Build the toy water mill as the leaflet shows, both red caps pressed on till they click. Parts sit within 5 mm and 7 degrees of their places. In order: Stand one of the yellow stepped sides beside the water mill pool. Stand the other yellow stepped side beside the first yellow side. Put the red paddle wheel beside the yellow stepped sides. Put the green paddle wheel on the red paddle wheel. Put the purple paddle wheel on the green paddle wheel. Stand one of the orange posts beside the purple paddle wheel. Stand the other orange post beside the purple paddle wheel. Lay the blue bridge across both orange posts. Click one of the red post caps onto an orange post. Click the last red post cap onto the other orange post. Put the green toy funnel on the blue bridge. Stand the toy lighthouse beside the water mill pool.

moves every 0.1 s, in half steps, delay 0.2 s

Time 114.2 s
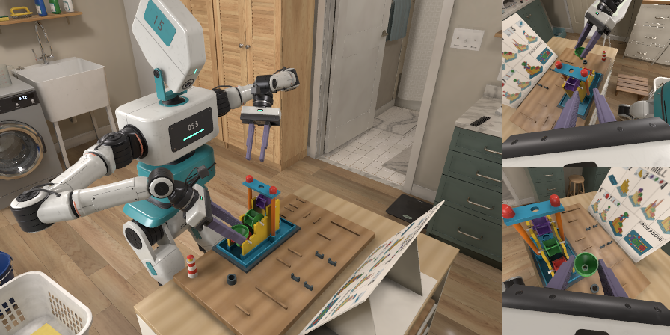C531 R491666449570571513519499402055e374629422 L498648509485571431402500522034e533618624

R532420566500492500500
R531428573500492500500e577460498
R535442576500492500500e576460502
R536460579501492498500e574466507
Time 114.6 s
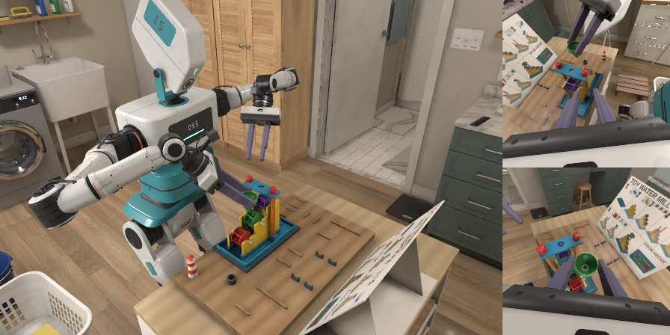C531 R497648464569571517524500403055e390622420 L498648509485571431402500522034e533618624

R530486566501492498500e559480508 L500500500
R521504548501494498500
R512510526
R505510510
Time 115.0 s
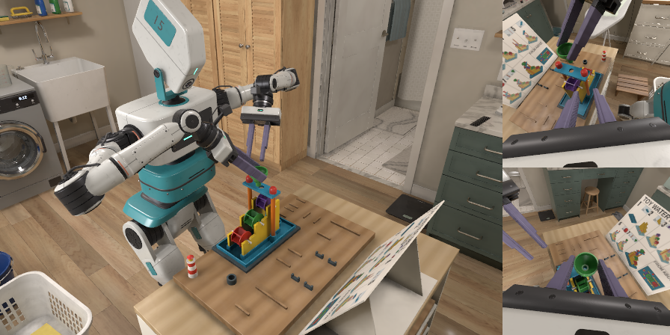C531 R504641479568571520529500404055e403617422 L498648509485571431402500522034e533618624

R501506503
hold
hold
R498502499
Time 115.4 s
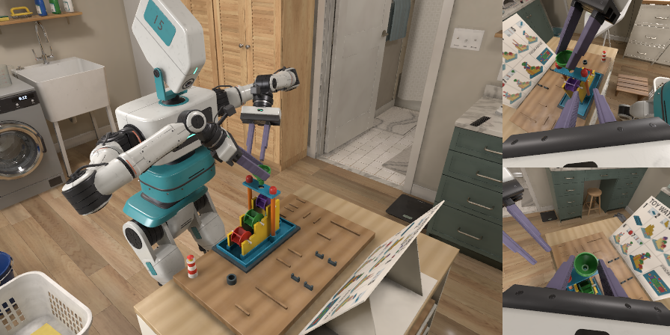C531 R506643482568570521530500405055e404617422 L498648509485571431402500522034e533618624

hold
R498506499
R498508499
R500510500
R500510500
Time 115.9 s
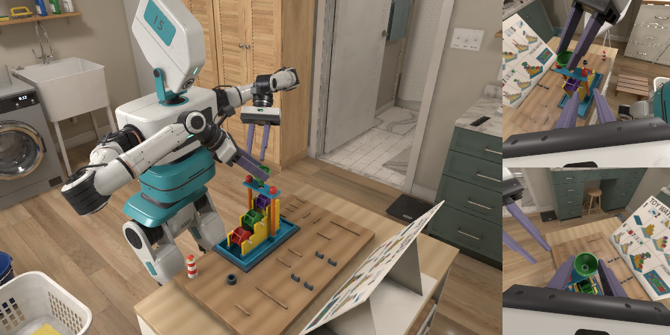C531 R505644482568570521530500405055e404618421 L498648509485571431402500522034e533618624

R500512500
R500512500
R500510500
R500506500
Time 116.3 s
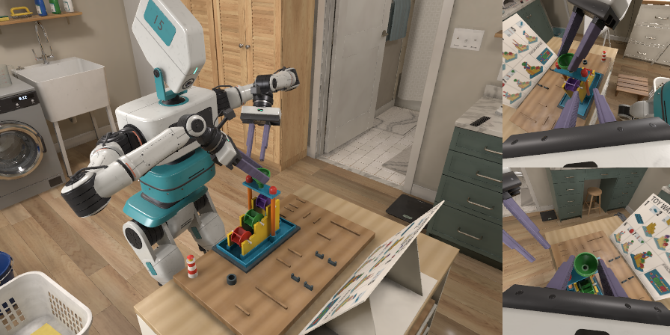C531 R505646482568570521530500405055e404619421 L498648509485571431402500522034e533618624

hold
hold
hold
R500502500
R500506500
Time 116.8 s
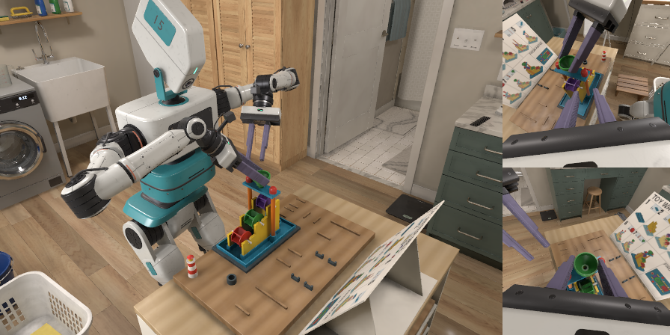C531 R505647482568570521530500405055e403620421 L498648509485571431402500522034e533618624

R500508500
R500510500
R500508500498500499500
R500504500498500499513
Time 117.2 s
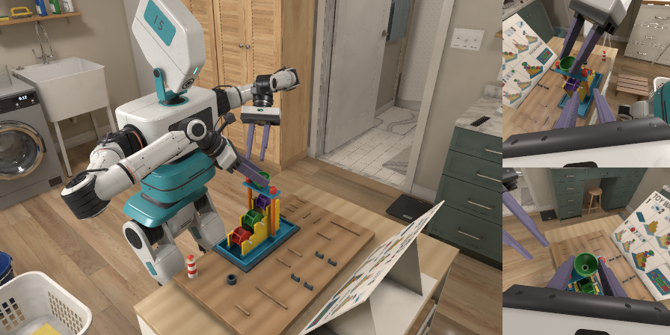C531 R505649482568570521530500405055e403620421 L498648509485571431402500522034e533618624

hold
hold
hold
hold
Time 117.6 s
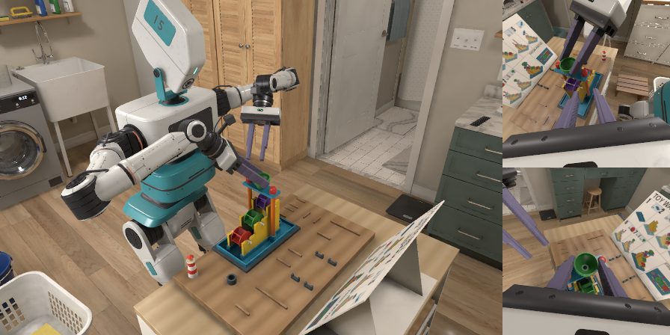C531 R505649482568570521530499405068e403621421 L498648509485571431402500522034e533618624

hold
L498500499
R498496499 L491500495
R494488498 L481500487500502500514
R493476491 L460502469
R492466482 L441506451498504499500
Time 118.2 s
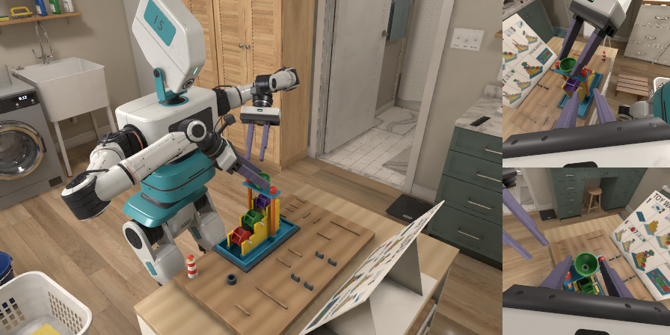C531 R505649482568570521530499405068e403620421 L497648508485571431402500522034e534617622

R499462461 L428510440497506501500
R511464440 L422512434497504501500e509468397
R522468419 L422516428497504501500e502470388
R528472404 L423520424496506501500e494480385
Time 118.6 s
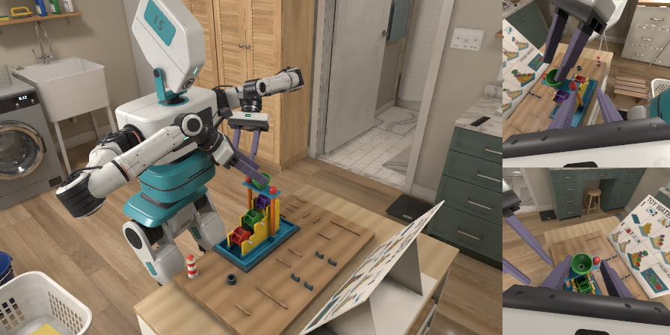C531 R504642475568570521530499405068e400619421 L483649497482570431403500525048e537611602

R532476399 L428526421495506502500
R534476399500500500512 L435530420495506502500
R533474401 L444538419496506501500
R531474407 L451544417496506501500
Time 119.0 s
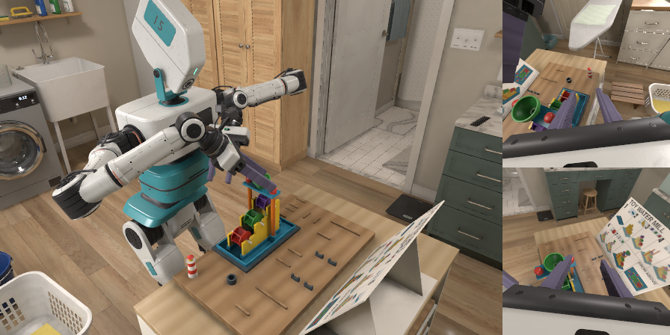C531 R510635454568571521530500405068e400620421 L467654480479569431404500529048e534610577

R525480424e518488504 L460552416495506502500e474532419
R518484443 L469556415495506502500
R510490467 L479562416496508501500
R505498487 L490564420496506501500
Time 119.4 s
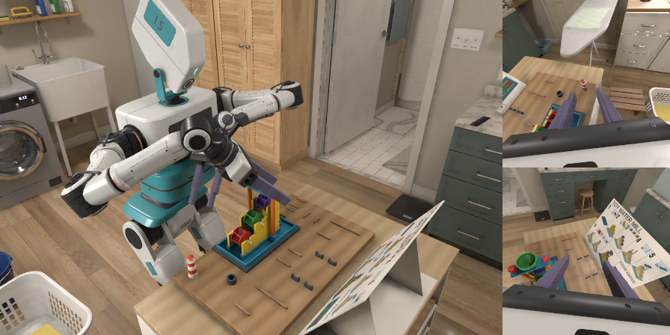C531 R516631436568570522531500405080e405618422 L456665462475567430406500534048e528616558

L497556435496504501500
L502544452497504501500
L506526472
L504512489498500499500
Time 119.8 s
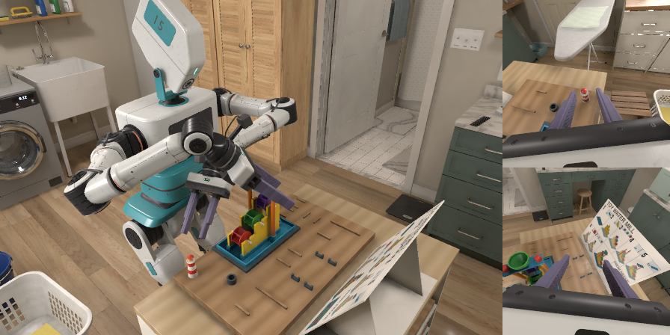C531 R517630433568570521530500405080e405618422 L453677446471565430408500538048e523626548

hold
hold
hold
hold
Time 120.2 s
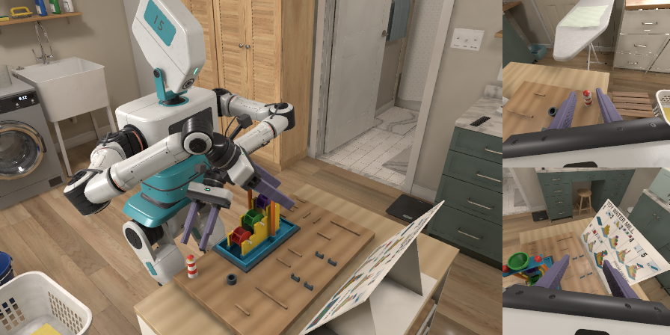C531 R517630433568570521530499405080e405618422 L454680444471565430408500539048e523627548

L501504498
L499512496
L497524490
L495532485
L493536485499500502500e489520488
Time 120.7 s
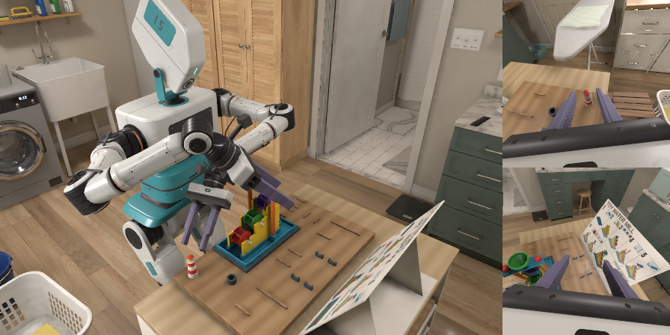C531 R517630433568570521530499405080e405618422 L454681443471565429408500539048e522629547

L495534485
R500500500 L496526488
R500500500 L496520492
hold
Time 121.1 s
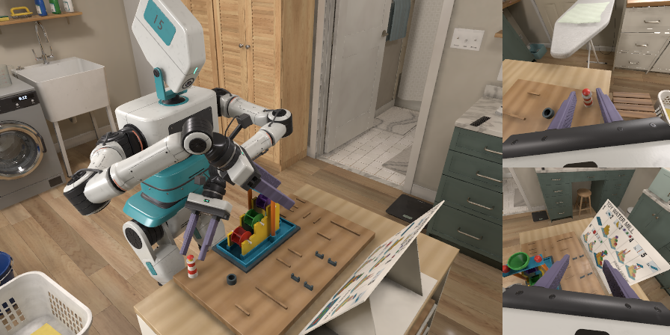C531 R517630433568570521530499405080e405618422 L452689440470564429408500539048e520633544

L501502498
hold
L500500500500500500467
hold
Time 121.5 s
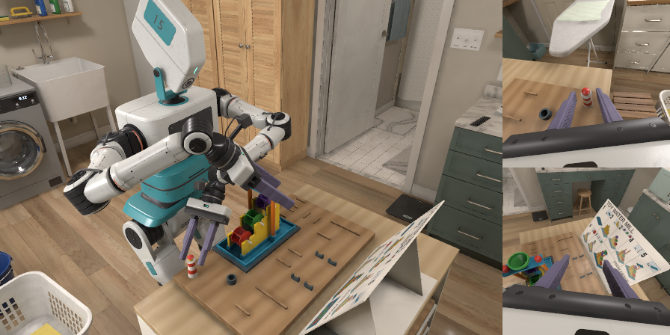C531 R517630433568570521530499405080e405618422 L452691439470564429408500539048e520634544

hold
hold
hold
hold
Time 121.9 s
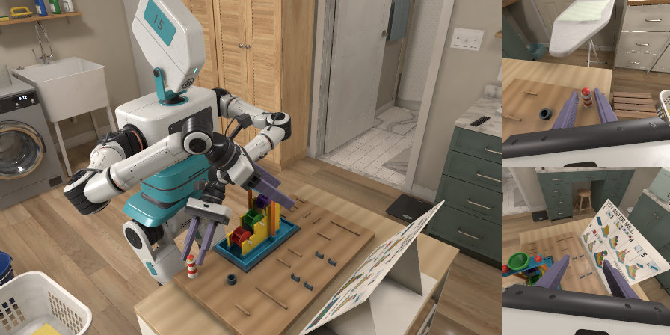C531 R517630433568570521530499405080e405618422 L452691439470564429408500539025e520634544

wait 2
L500496500
L500490500
L503474503
L510458508501502498500
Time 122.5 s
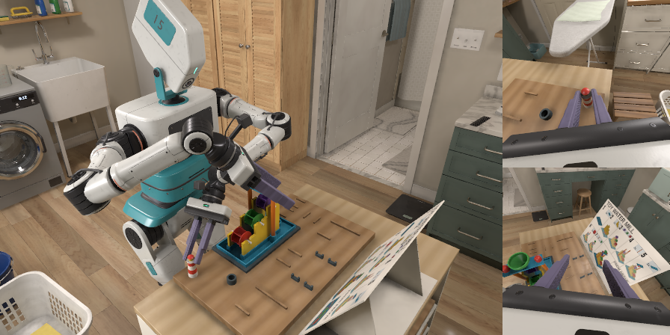C531 R517630433568570521530499405080e405618422 L452690439470564429408500539025e520634544

L519440517501504496500
L527424526501508496500
L536414536503508497500e525434543
L543412541503510497500e528444552
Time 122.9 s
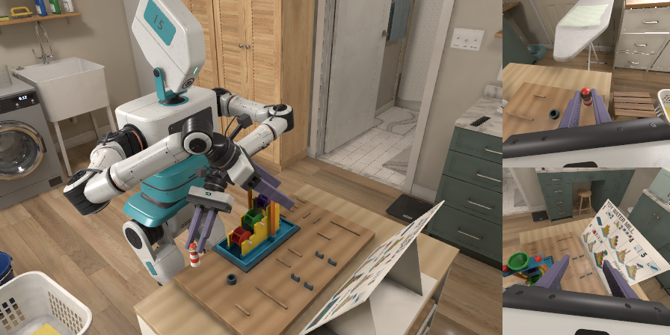C531 R517630433568570521530500405080e405618422 L456677443470565430409501541025e523625548

L543414545501510496500e527456556
L546416548501508496500
L550420552503508497500
L553422553503508497500
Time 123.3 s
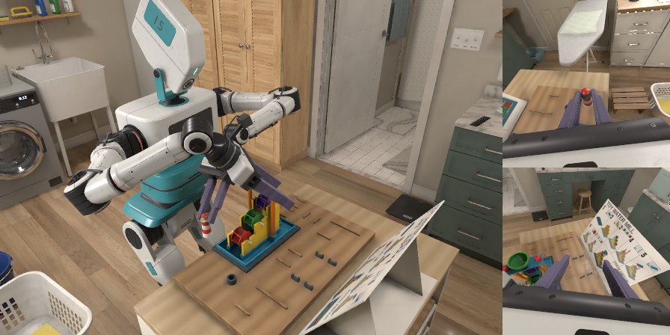C531 R517630433568570521530500405080e405618422 L466658452467567433412503547025e529614561

L555428555503506497500
L558430559501506496500
L561436562
L565444563503502499500
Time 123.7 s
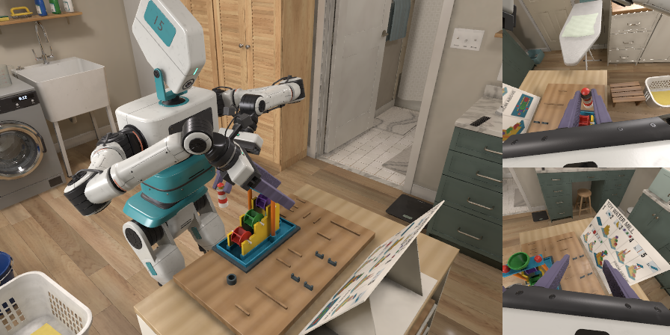C531 R517630433568570521530500405080e405618422 L478641465466568436414505551025e534610574

L568452567
L571462570
L574480573501498498500
L576500572500494500500e505518580
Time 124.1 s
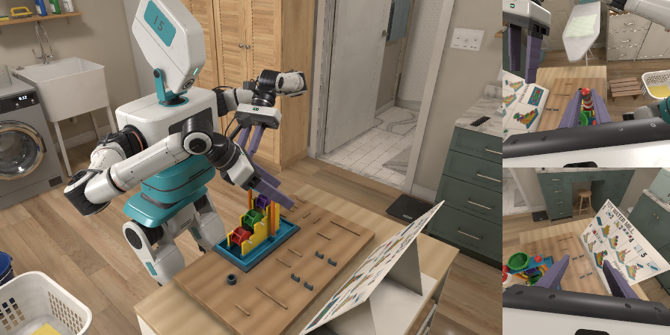C531 R517630433568570521530500405080e405618422 L492630479466569436415506552025e537611590

L573526564499488502500e501526585
L563552554501486503500
L552576540499484504500
L540592525499484504500
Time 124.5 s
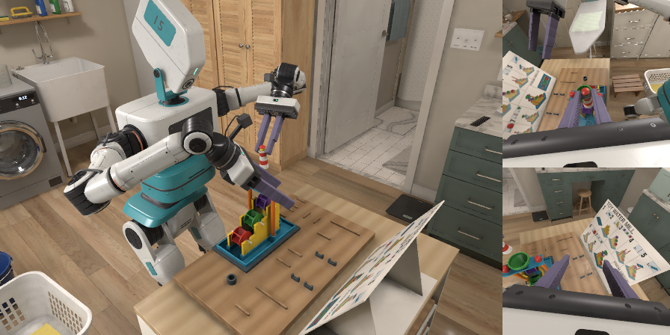C531 R517630433568570521530499405080e405618422 L508635494470568433411505545025e538617608

L529600513499484504500
L518604502499482504500
L510606495498482506500
L506604489498484506500e497530509
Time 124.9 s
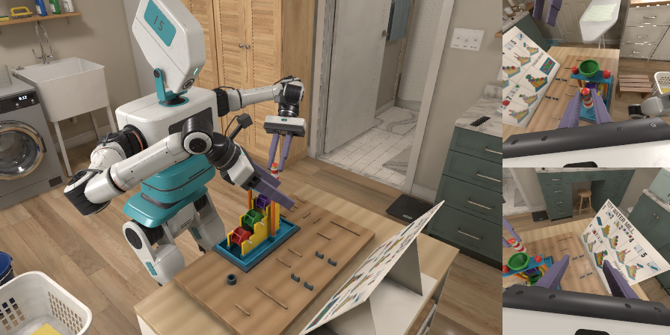C531 R517630433568570521530500405080e405618422 L515657497477566429406503534025e536628618

L503600486499486504500
L500588487499488502500
L496564492
L498542495500496500500
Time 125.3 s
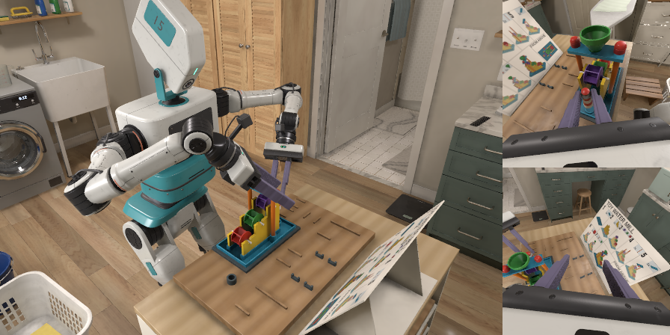C531 R517630433568570521530500405080e405618422 L515678494482565426403500523025e536635619

L501520498
L500506500
hold
L500500500
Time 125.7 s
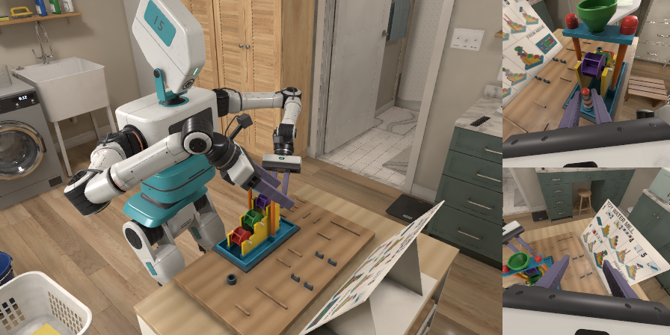C531 R517630433568570521530499405080e405618422 L515684494484565425402500522025e536637619

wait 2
L500500500
L500502500
L500506500497500501500
L500508500
L502508501
L500510500
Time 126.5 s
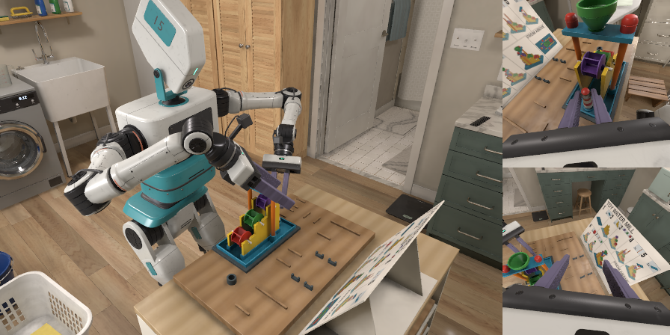C531 R517630433568570521530499405080e405618422 L515685493483564425402500522025e536638619

L500512500
L500512500
L500508500
L500506500
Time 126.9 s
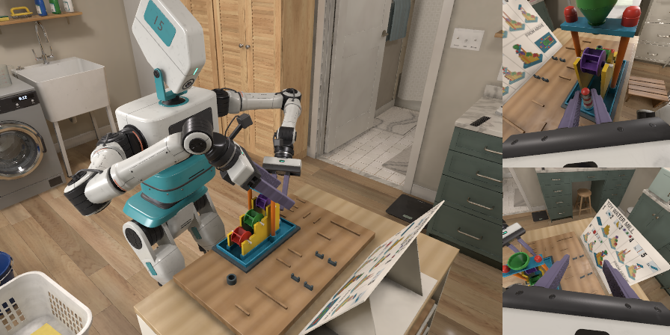C531 R517630433568570521530499405080e405618422 L515687493483564425402500522025e536639619

hold
hold
hold
L498502499
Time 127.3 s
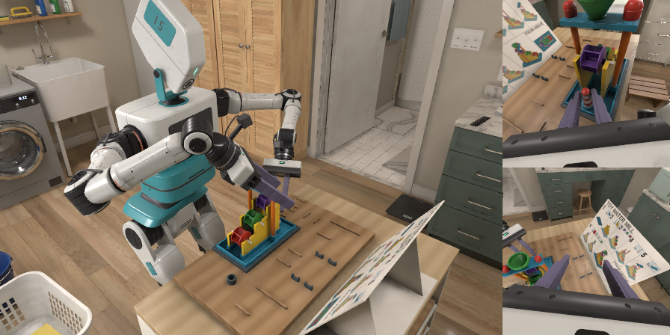C531 R517630433568570521530499405080e405618422 L515688493483564425402500522025e536639619

L498504499
L500506500
L500506500
hold
L500500500500500500513
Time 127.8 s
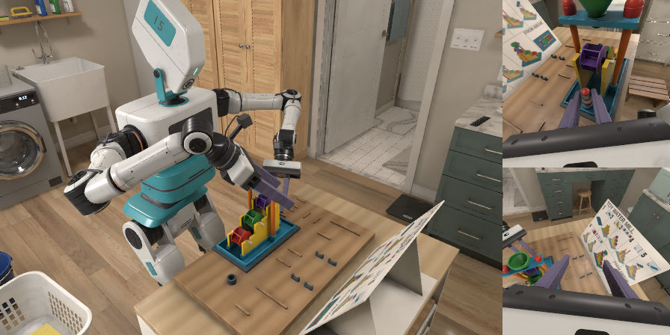C531 R517630433568570521530499405080e405618422 L515689493483564425402500522025e536640619

hold
hold
hold
hold
hold
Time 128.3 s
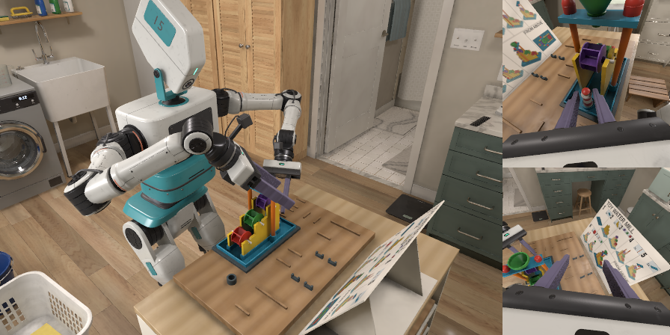C531 R517630433568570521530499405080e405618422 L515689493483564425402500522038e536640619

hold
L501496504
L501490509
L505482523
L511480542
L514484567
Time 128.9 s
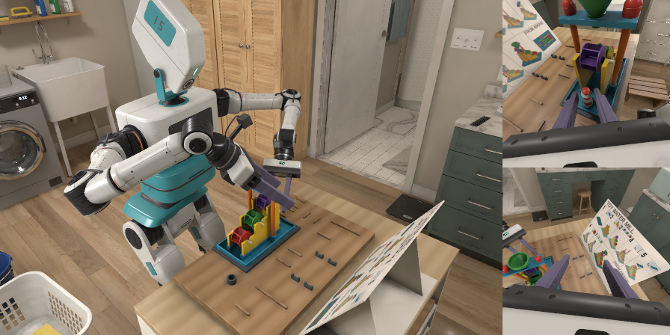C531 R517630433568570521530500405080e405618422 L515688495483564425402500522038e535639622

L517488584499500502540
L520494594499500502540
L522498595500500500540
L517502578500502500540
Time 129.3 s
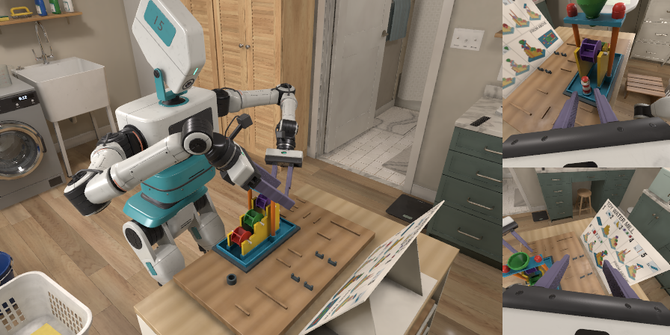C531 R517630433568570521530500405080e405618422 L519684511483563424402499521038e526636639

L510502555500502500540
L507502528
L503500510
L501500503
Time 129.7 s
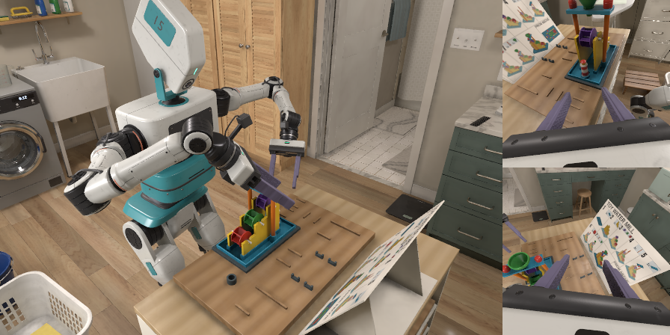C531 R517630433568570521530500405080e405618422 L522684526483563424402500521078e517634650

hold
hold
hold
hold
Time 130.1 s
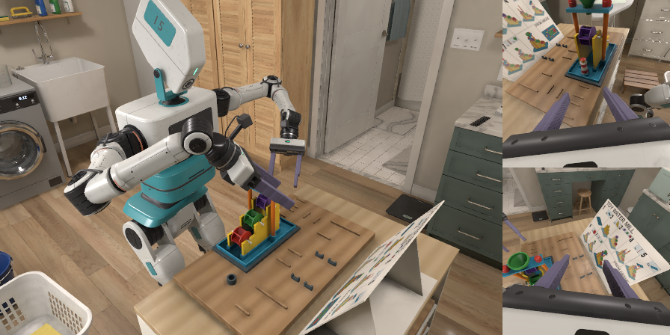C531 R517630433568570521530500405080e405618422 L522684526483563424402500522080e517634650

hold
hold
hold
hold
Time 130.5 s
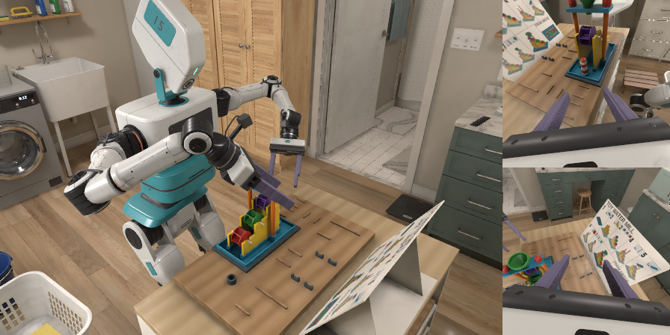C531 R517630433568570521530499405080e405618422 L522684526483563424402500522080e517634650

hold
hold
hold
hold
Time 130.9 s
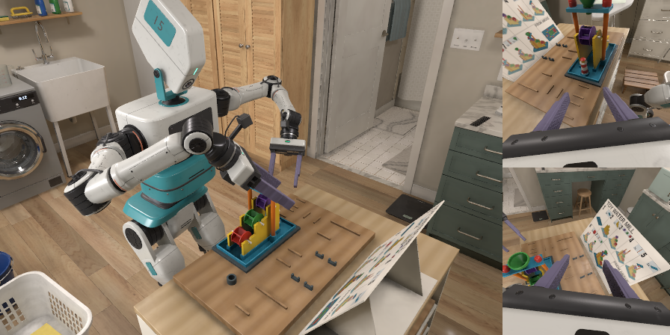C531 R517630433568570521530499405080e405618422 L522684526483563424402500522080e517634650

done
